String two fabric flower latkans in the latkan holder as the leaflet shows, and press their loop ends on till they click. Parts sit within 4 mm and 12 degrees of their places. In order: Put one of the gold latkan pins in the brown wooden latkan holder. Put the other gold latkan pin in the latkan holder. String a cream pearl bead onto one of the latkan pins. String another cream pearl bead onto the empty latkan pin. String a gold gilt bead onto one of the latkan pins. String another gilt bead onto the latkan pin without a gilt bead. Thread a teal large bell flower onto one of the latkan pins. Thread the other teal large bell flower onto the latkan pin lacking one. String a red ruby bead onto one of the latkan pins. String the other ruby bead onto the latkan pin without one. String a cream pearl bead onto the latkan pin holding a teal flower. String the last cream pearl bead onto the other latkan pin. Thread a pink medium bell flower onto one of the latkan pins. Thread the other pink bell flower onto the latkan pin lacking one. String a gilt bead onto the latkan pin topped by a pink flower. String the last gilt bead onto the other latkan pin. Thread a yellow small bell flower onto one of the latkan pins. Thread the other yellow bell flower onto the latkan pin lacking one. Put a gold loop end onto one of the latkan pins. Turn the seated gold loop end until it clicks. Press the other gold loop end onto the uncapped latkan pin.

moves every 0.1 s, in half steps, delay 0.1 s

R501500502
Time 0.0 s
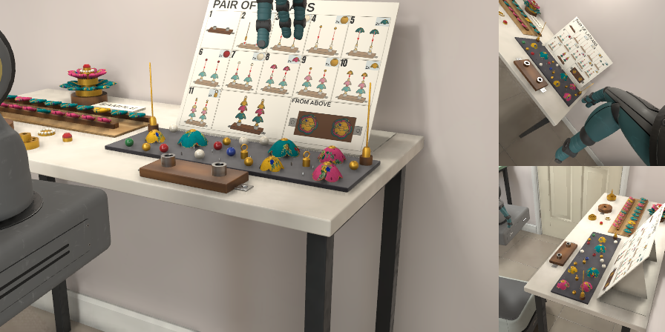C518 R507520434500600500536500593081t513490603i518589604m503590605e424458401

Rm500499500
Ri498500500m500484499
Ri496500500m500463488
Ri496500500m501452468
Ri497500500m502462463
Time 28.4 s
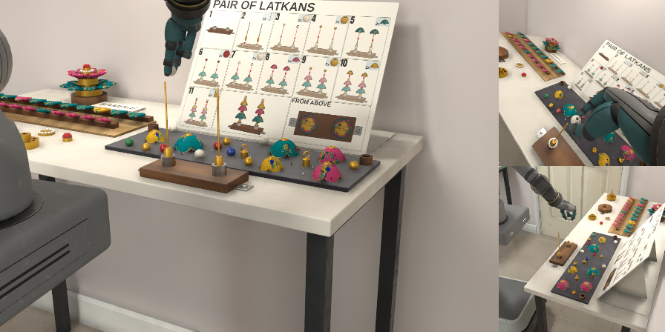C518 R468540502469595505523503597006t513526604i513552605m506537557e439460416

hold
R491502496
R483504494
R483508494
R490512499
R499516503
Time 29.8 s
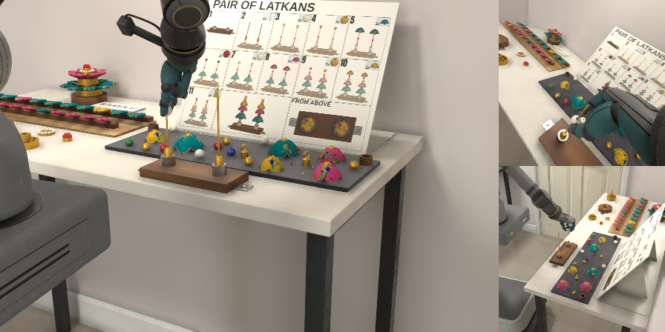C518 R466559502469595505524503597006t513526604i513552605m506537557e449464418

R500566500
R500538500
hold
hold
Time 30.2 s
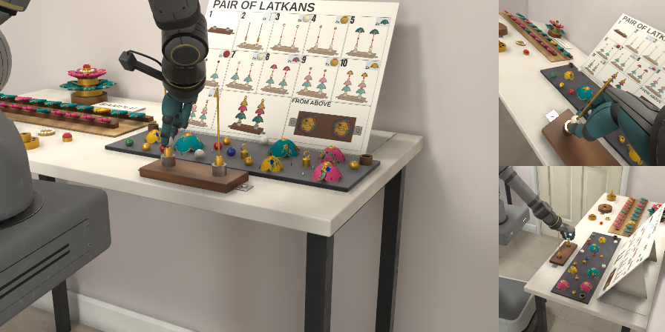C518 R465570502469595505524503597006t513526604i513552605m506537557e460470419

hold
hold
Rt501503500i500498500
R503500501t500501500i500499500
Rt500499500i500501500
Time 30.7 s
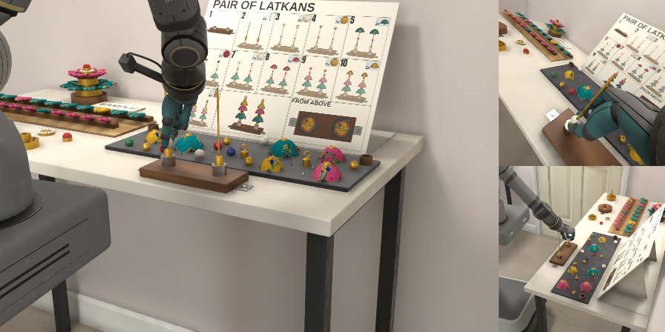C518 R465570502470595505524503597007t513526605i513553606m506537557e461471419

Rt500498500i500501500
R500500500t500497500i500502500
Rt500497500i500503500
Rt500495500i500506500m500500502
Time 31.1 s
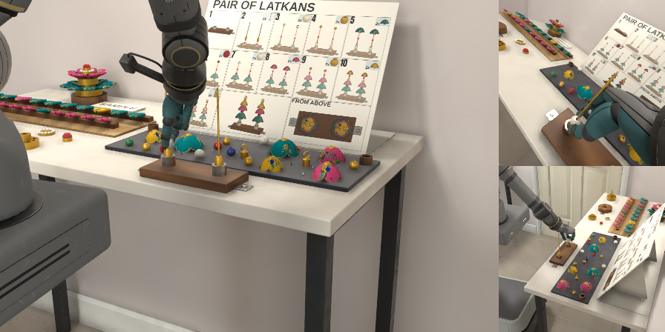C518 R466570502470595505524503597010t513523605i513554606m506537557e461471419

hold
hold
Rt500499500m499500503
hold
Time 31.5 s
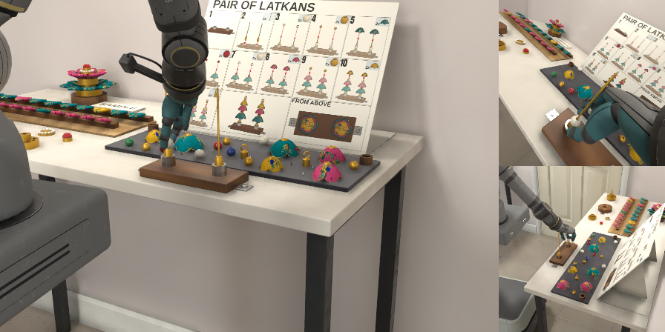C518 R466570502469595505524503597016t513519605i513559606m506537559e461471419

hold
R511480499500494500500m500500502
R520462498500486500500m500500501
R535452510500476500500
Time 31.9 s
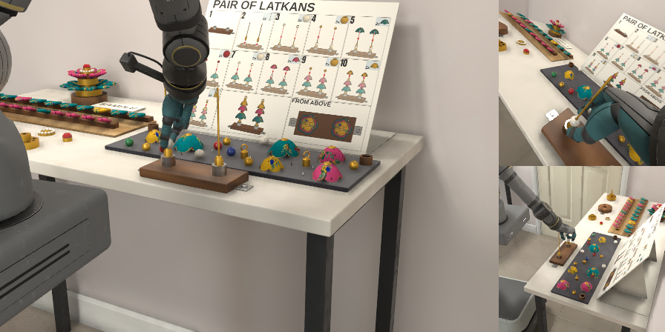C518 R466569502469595505523503597017t513519605i513560606m505536562e461471419

R542458525500468500500
R547478542500462500500
R547502551500462500500
R547530559500464500500
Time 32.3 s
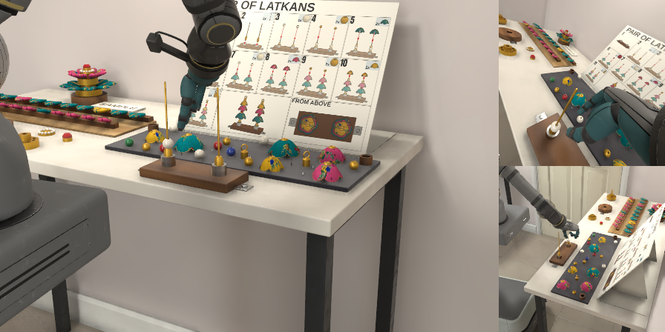C518 R473563506469595499505502600017t513519605i513560606m505536562e460471422

R544550562500472500500
R537556557500482500500
R529550548
R519534530
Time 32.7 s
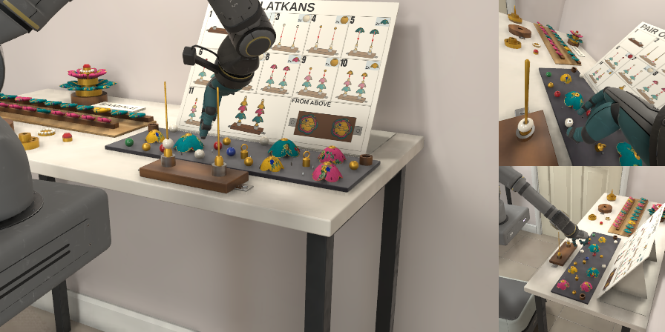C518 R480570515469595494490503599017t513519605i513560606m505536562e469483432

R513520518
R505508509
hold
hold
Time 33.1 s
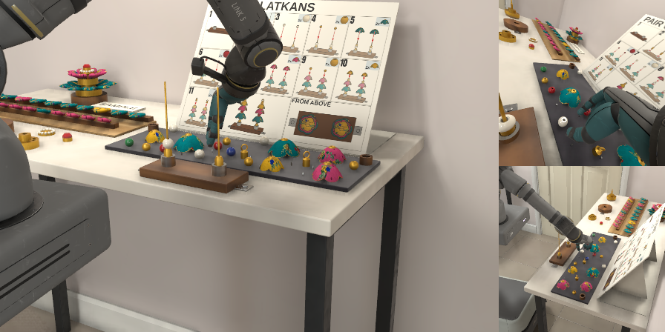C518 R482574518469595494489503599017t513519605i513560606m505536562e472488436

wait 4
R487514498
R476526498
R470536496
R476534498
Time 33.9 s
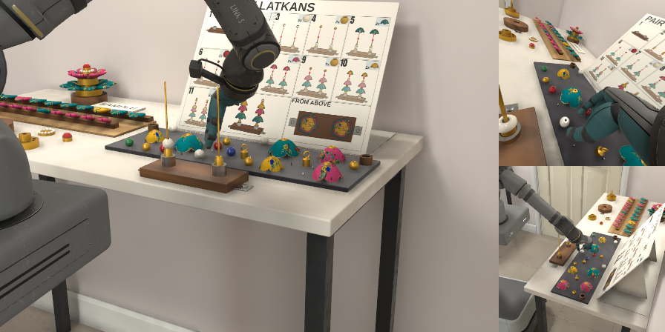C518 R480575518470595494489502599017t513519605i513560606m505536562e472488436

hold
R496512500
hold
hold
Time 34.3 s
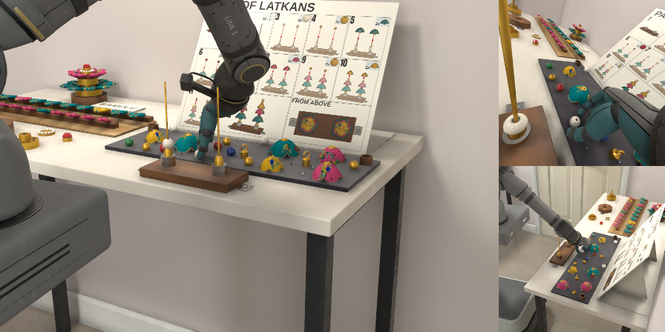C518 R477580518469595494489502599017t513519605i513560606m505536562e473490436

hold
Rt500503500i500496500
Rt500506500i500494500
Ri500493500
Rt500505500i500493500
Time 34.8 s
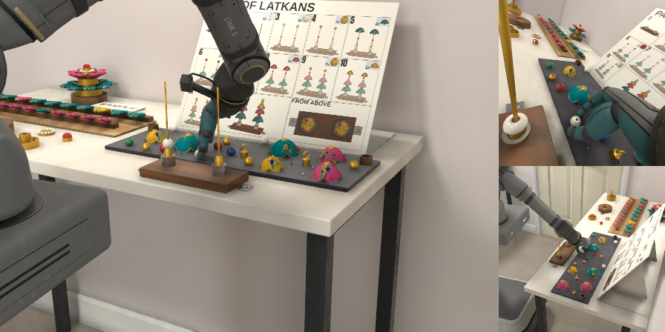C518 R477580518469595494489502599012t513522605i513556606m505536562e473490436

Rt499504500i500493500
Rt500505500i501493500
Rt500503499i500495498
Rt501504498i501495497m500500498
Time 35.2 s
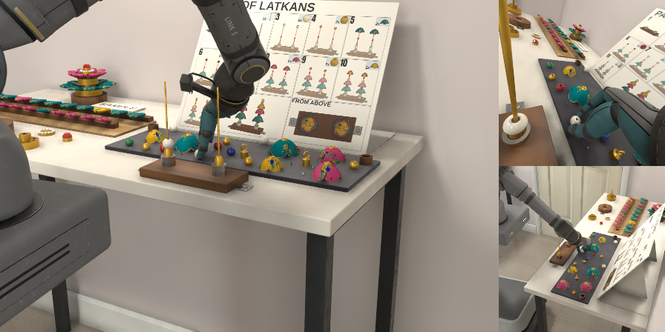C518 R477580518469595494489502599007t513525605i513551607m505536562e473490436

Rm500500497
Ri501496499
R500494500m500500497
R502472499
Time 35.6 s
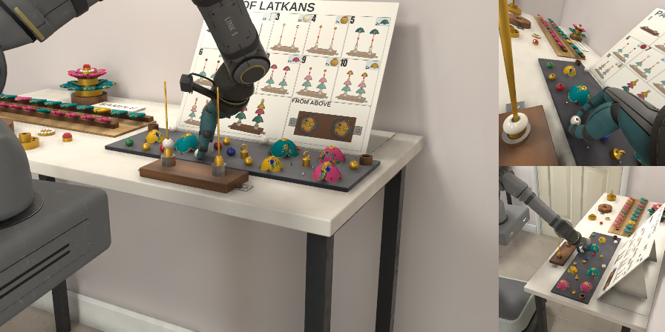C518 R477580518469595494489502599007t513524604i513551605m505536560e473490436

R504444495
R515416487
R528398477
R540392466
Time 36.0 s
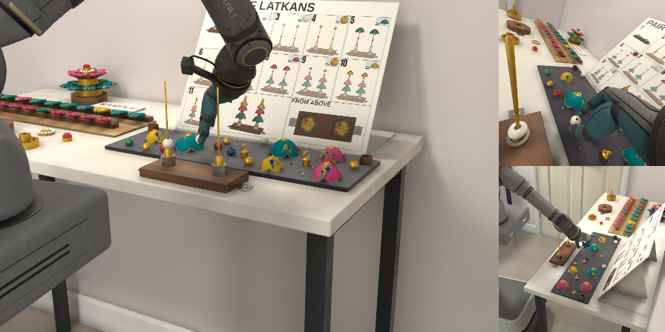C518 R478571517470595495490502599007t513524604i513551606m505537558e471486434

R549392456
R549398445
R549404436
R541412422
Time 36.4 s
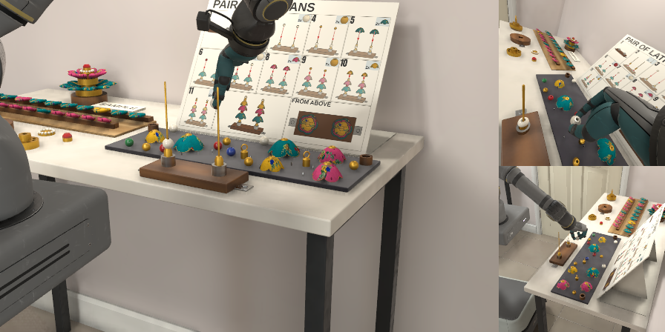C518 R486554509470595495490502599007t513524604i513551606m505537558e466478428

R532422413
R513444417
R499466429
R491486452
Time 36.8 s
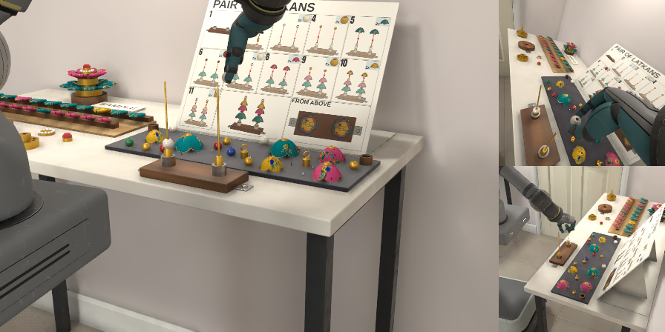C518 R491542496470595495490502599007t513524604i513551606m505537558e461471420

R493494472
hold
hold
hold
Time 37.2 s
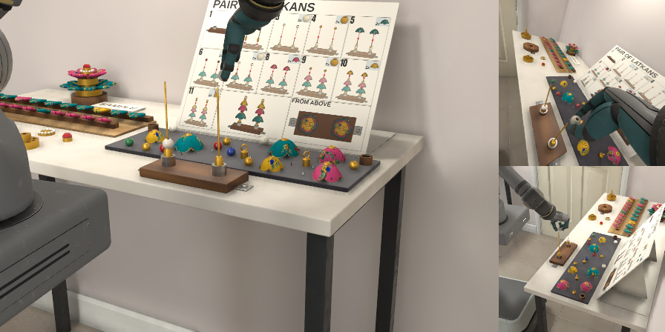C518 R489540491470595495490502599007t513524604i513551606m505537558e458468416

R500500500
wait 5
R493502495
R485504490
R484510493
R490512499
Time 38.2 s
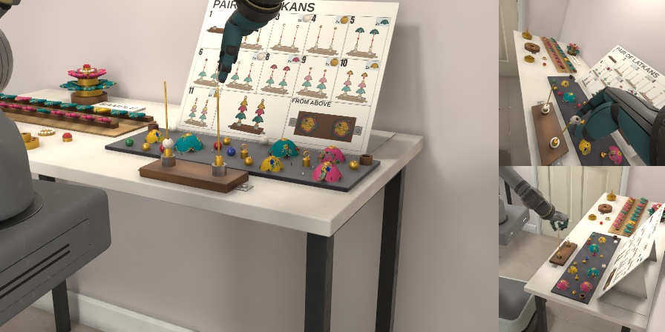C518 R488541490470595494489502599007t513524604i513551606m505537558e457468416

R497516504
R501518506
R500530504
R500544500
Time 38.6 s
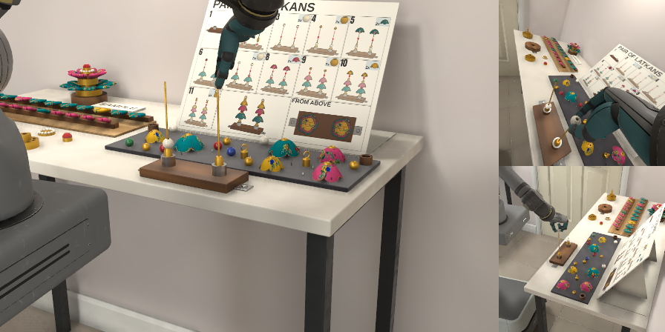C518 R487543490469595494489502599007t513524604i513551606m505537558e457468416

R499566498
R501586497
R500600500e549538502
R500606500
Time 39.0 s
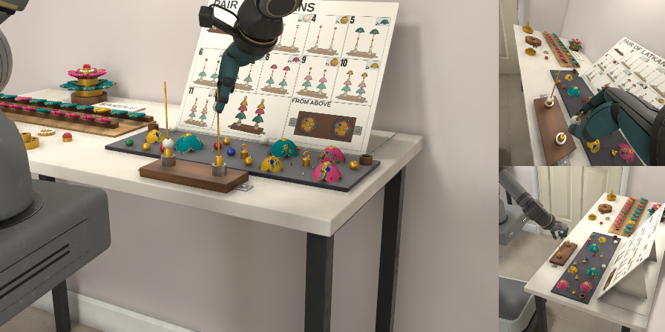C518 R487554490469595494489502599007t513524604i513551606m505537558e461470417

R500590500
R500568500
R500538500
hold
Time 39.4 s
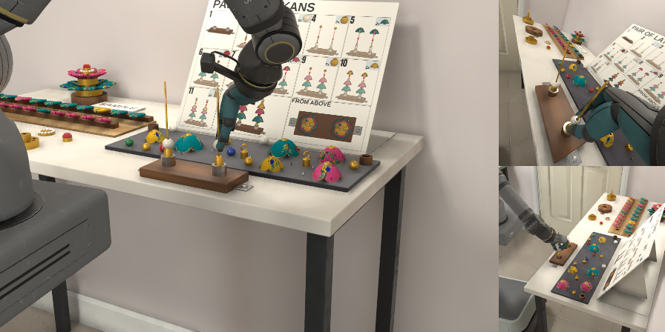C518 R487569490469595494489502599007t513524604i513551606m505537558e469477417

hold
hold
hold
R501500502t501502500i500498499
Rt500499500i500499500
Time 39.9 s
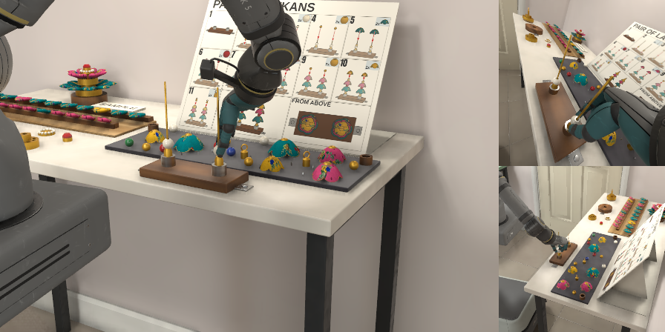C518 R487570490469595494489502599007t513524604i513551606m505537558e470478418

Ri500501500
Rt500499500i500502500
R500500500t500498500i500503500
Rt500497500i500503500
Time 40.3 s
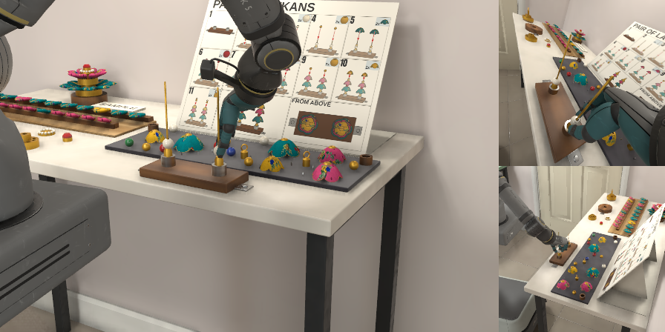C518 R487570490469595494489502599009t513523604i513552606m505537558e470478418

Rt500495500i500507500m500500502
Rt500498500
Ri499504500m500499503
Rt500501500m500500502
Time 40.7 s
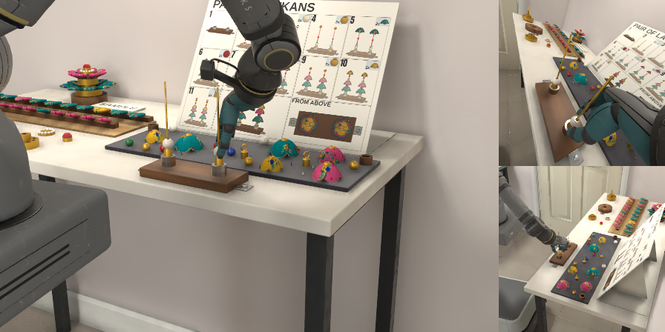C518 R487570490469595494489502599016t513519604i513558606m505536560e470478418

R513496502500506500500m500500502
R534492504500516500500
R558486504500528500500
R572486505500538500500
R577486507500546500500
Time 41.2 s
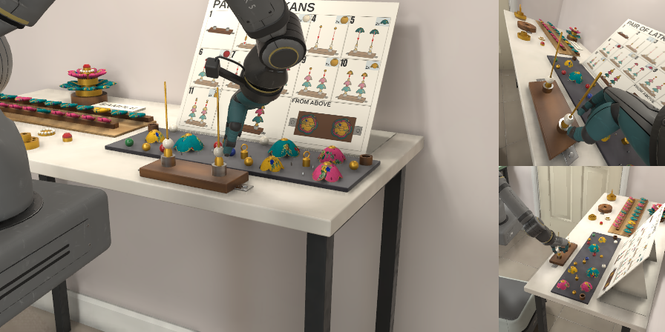C518 R491569491469595496496502600015t513520604i513559606m505536562e470478418

R576490508500548500500
R573494507500550500500
R568498507500550500500
R567500508500550500500
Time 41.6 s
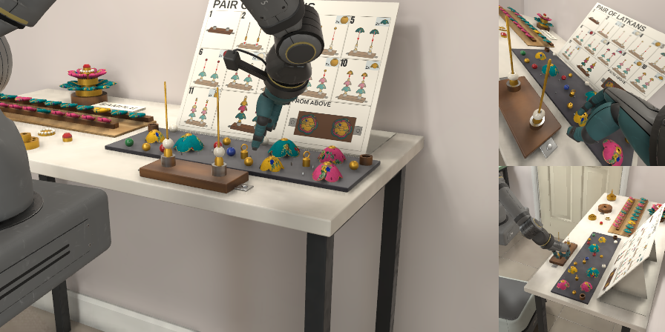C518 R504567492469595505522503597015t513520604i513559606m505536562e470479418

R564502508499548498500
R564504508499548498500
R561506507499548498500
R561506507502550499500
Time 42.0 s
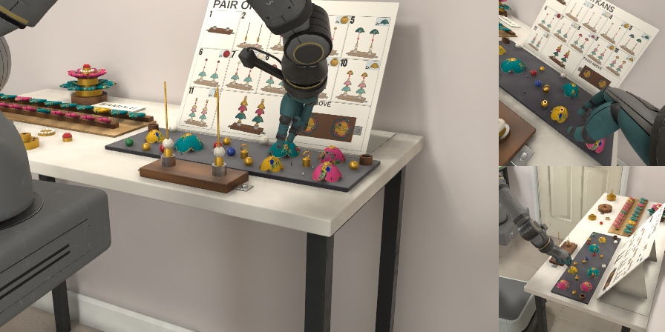C518 R515568493471595512548503588015t513520604i513559606m505536562e470479420

R562508509502550499500
R564510508502550499500
R567512508500550500500
R569514509499550498500
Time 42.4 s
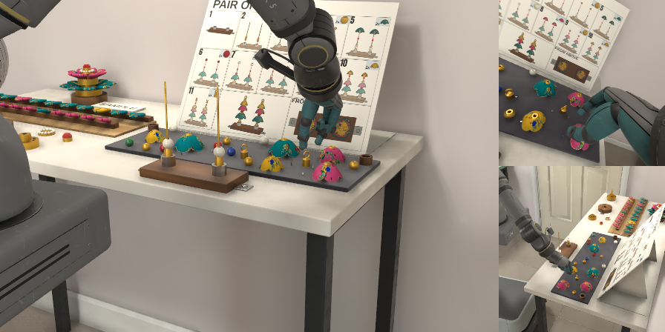C518 R525569495476595521571503571015t513520604i513559606m505536562e470480424

R574516509499550498500
R571518508499546498500
R567516508499538498500
R552514507500528500500
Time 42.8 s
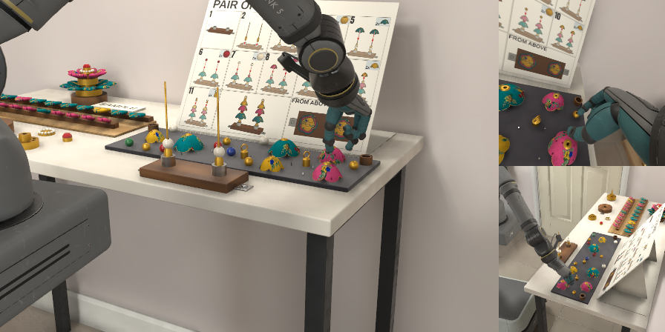C518 R537572496483595526588503548015t513520604i513559606m505536562e470484432

R535510505500518500500
hold
hold
hold
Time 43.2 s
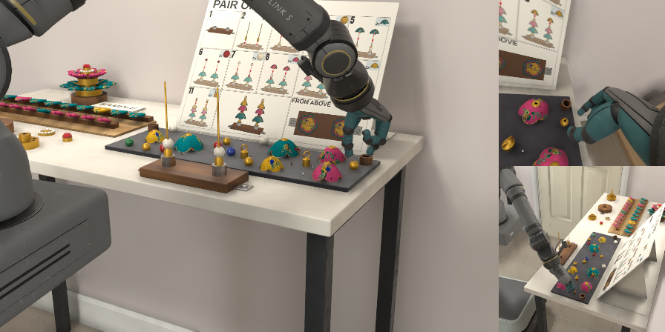C518 R544574497486595528593503536015t513520604i513559606m505536562e470488438

hold
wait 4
R496514514
R493528525
R491536528
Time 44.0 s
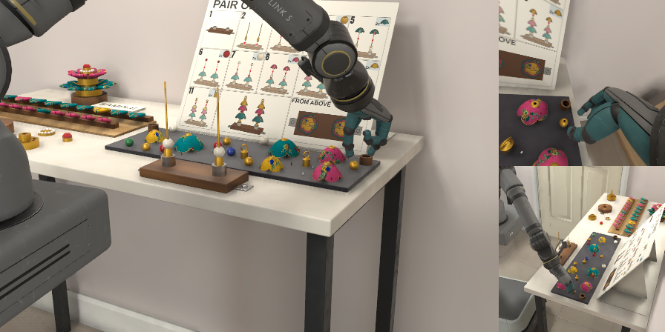C518 R544574498486595528593503536015t513520604i513559606m505536562e470488438

R493534520
R494522510
hold
R499504503
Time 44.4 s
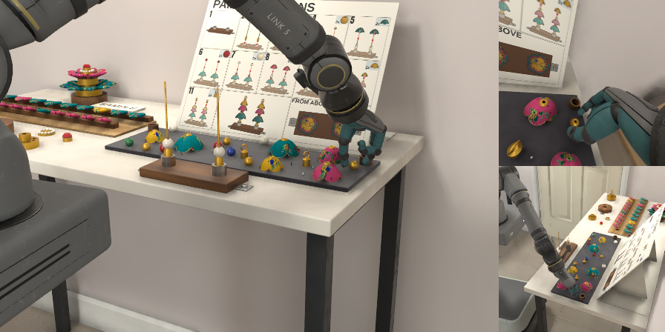C518 R543579501486595528593503536015t513520604i513559606m505536562e471492441

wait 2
R500500500
Rt499505500i500493499
Ri500493500
Rt500504500
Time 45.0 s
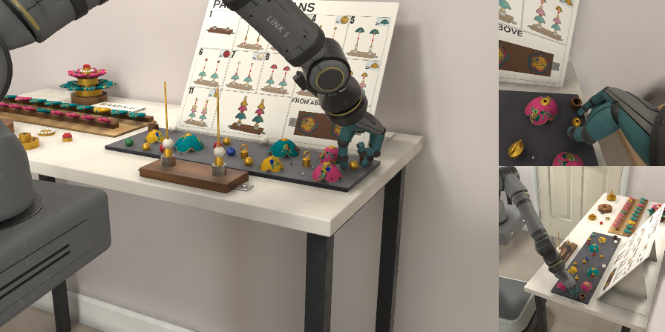C518 R543580502486595528593503536014t513521604i513558606m505536562e471492441

Rt500504500i500495500
Rt500504500i501493500
Rt500504500i501493500
Rt501502499i501496498
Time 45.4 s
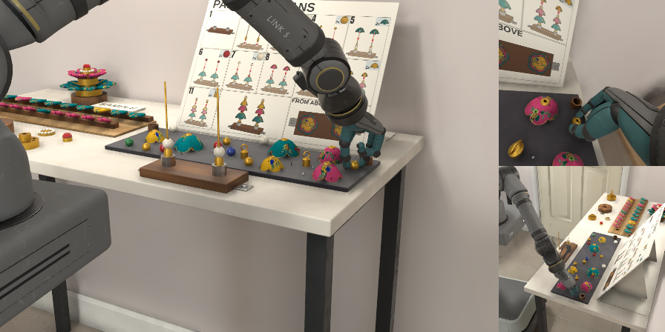C518 R543580502486595528593503536006t512525605i513551606m505536562e471492441

Rt501504499i501495498m500500498
Ri501497498
Ri500497499m500500497
R495484498t500504499
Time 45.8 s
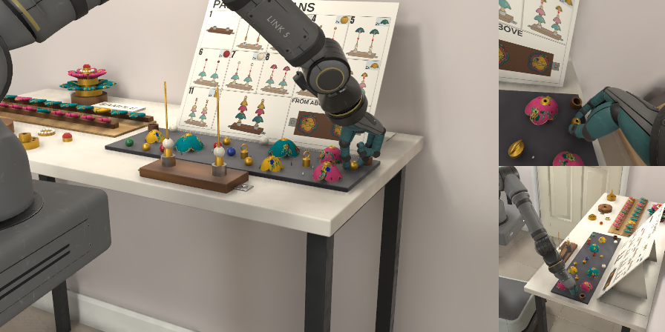C518 R543580502486595528593503536006t513525605i514550606m505536561e471492441

R486458496
R466430489m500500498
R443412480500498500500
R421408473500496500500
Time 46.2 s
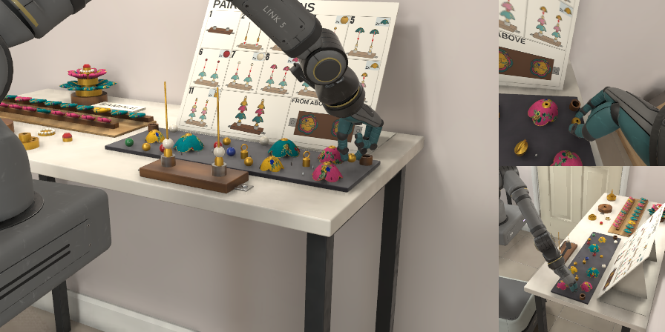C518 R541575501486595528593503536006t513525605i513550606m505536559e469488440

R404410469500494500500
R396416469498494501500
R392422467498494501500
R387426467498494501500
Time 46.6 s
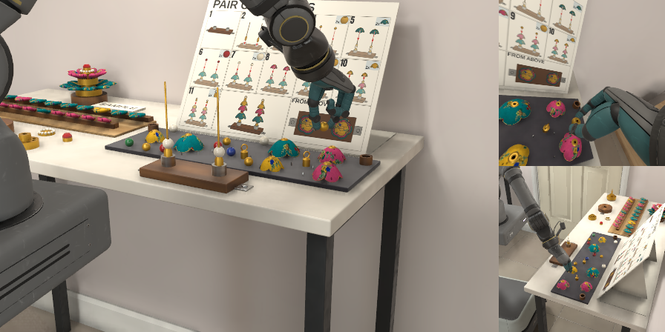C518 R527560496486595528592502538006t513525605i513550606m505537558e457473433

R386430468500492500500
R382434470500492500500
R380440471
R388448476499494503500
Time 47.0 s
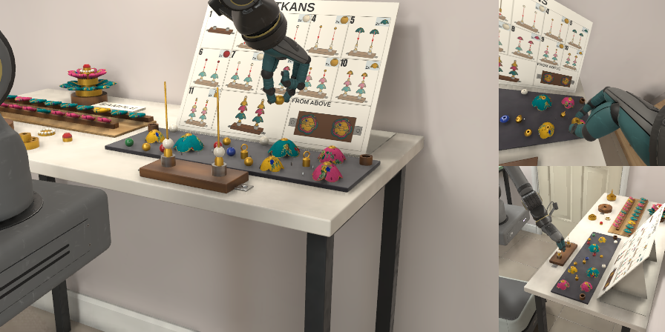C518 R508548491486595528591501542006t513525605i513550606m505537558e440462424

R403460483
R428474490
R454486496
R477492499
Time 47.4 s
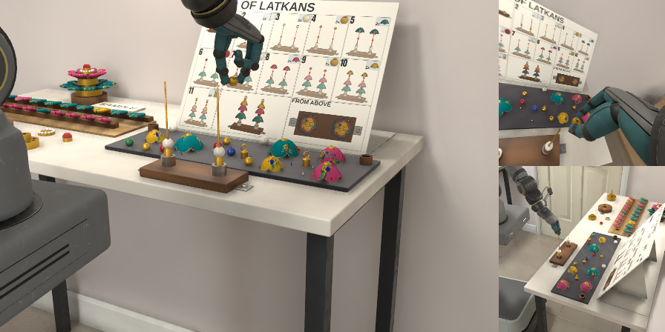C518 R492541488485595527590502544006t513525605i513550606m505537558e428458413

hold
hold
hold
hold
hold
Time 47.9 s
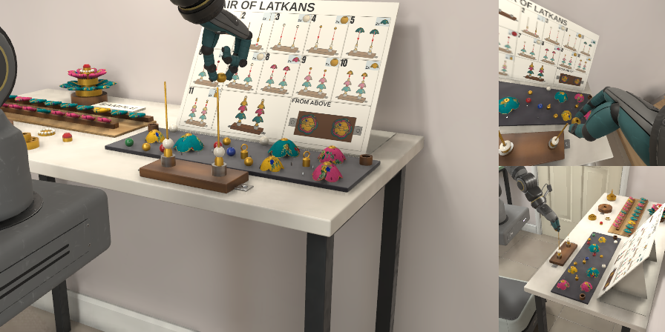C518 R489540487484595527590503544006t513525605i513550606m505537558e427458411

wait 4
R492502509
R486506515
R486510515
R494514510
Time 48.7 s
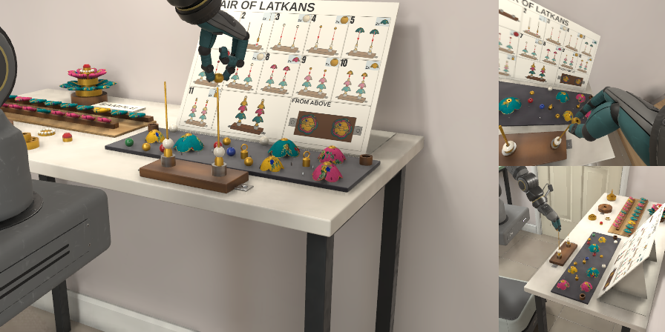C518 R487541489484595527590503544006t513525605i513550606m505537558e427458411

R503516505
R506520503
R505528502
R500538500
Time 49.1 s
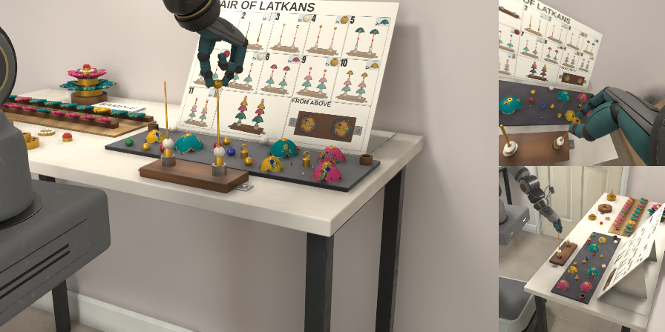C518 R487543490484595527590503544006t513525605i513550606m505537558e428458413

R500556500
R500572500
R502586499
R500590500
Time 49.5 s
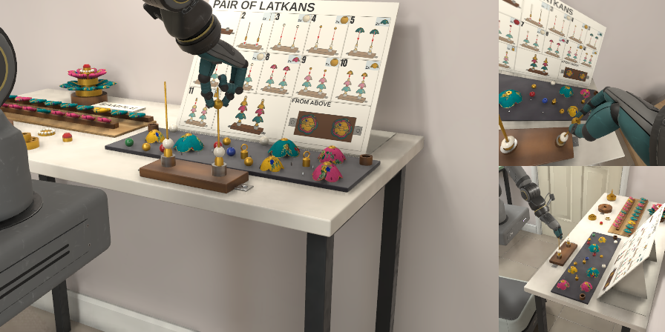C518 R487553490484595527590503544006t513525605i513550606m505537558e431459417

R500578500
R500558500
R500532500
R500514500
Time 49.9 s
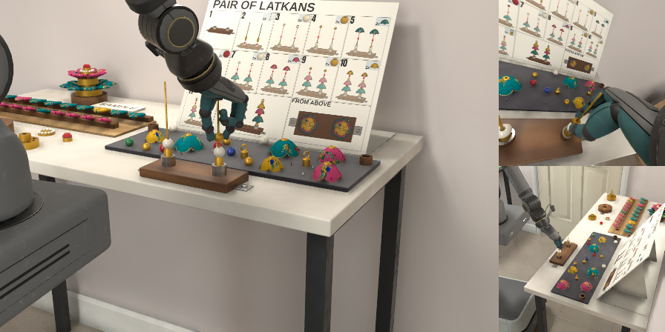C518 R487565490484595527590503544006t513525605i513550606m505537558e439462423

hold
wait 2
Rt500502499i500498499
R501502502t501500500i500499500
Rt500499500i500501500
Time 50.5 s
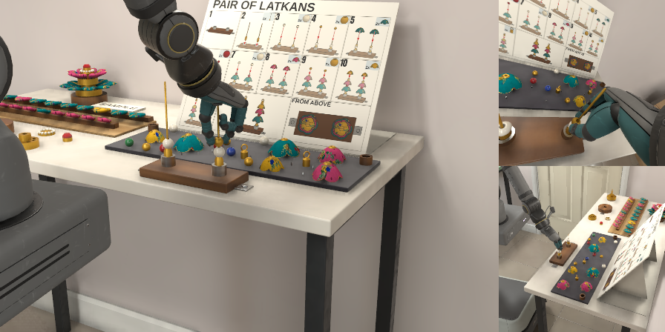C518 R487566490484595527590503544006t513525604i513550606m505537558e441462423

Rt500498500i500502500
Rt500498500i500503500
Rt500497500i500503500
Rt500495500i500507500m500500502
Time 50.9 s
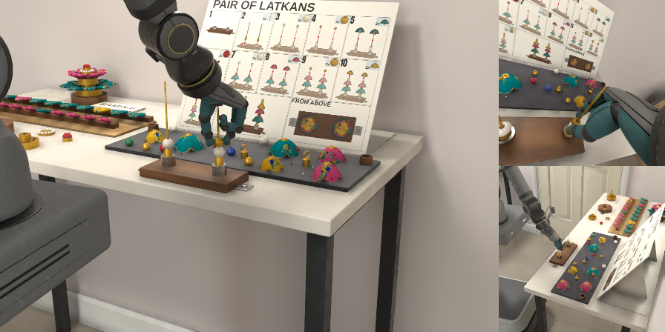C518 R487566490484595527590503544008t513523604i513552606m505537557e441462424

Rt500497500m500499503
Rm500500504
Rm500500502
R503484494m500500502
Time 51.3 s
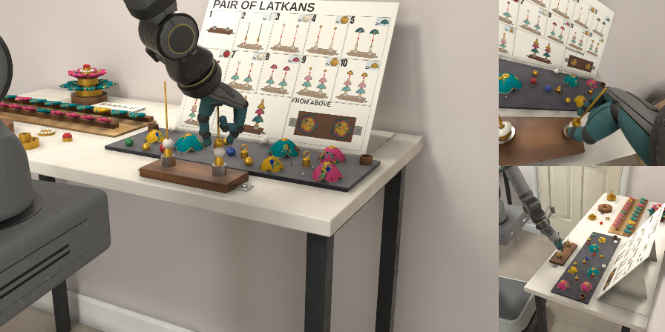C518 R487566490484595527590503544015t513520604i513558606m505536560e441462424

R506456485m500500501
R506420485
R503392496500498500500
R489384525500496500500
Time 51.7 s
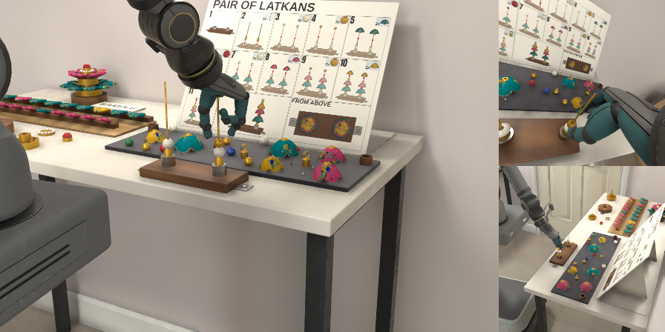C518 R488561488484595527590503544015t513519604i513559606m505536562e437461420

R471398558
R452432587500496500500
R439474603500496500500
R429516606500494500500
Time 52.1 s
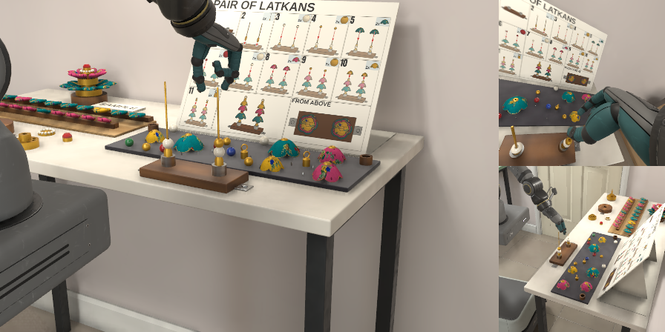C518 R484544495484595526589502546016t513519604i513559606m505536562e429459415

R424548602500494500500e527516568
R423570596500494500500
R423582587500494500500
R424592577
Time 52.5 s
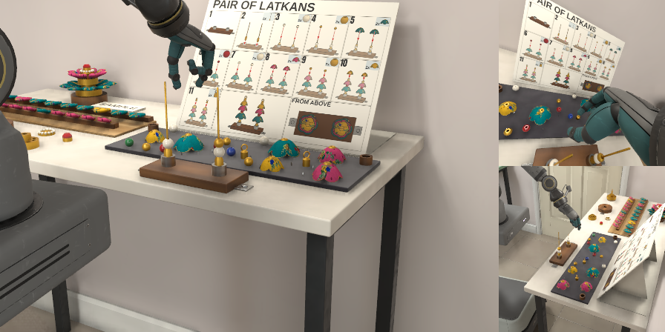C518 R472549511483595525587503549015t513519604i513559606m505536562e433461425

R425600567502496499500
R433596552
R443584537e464538575
R459562521501498502500e474530551
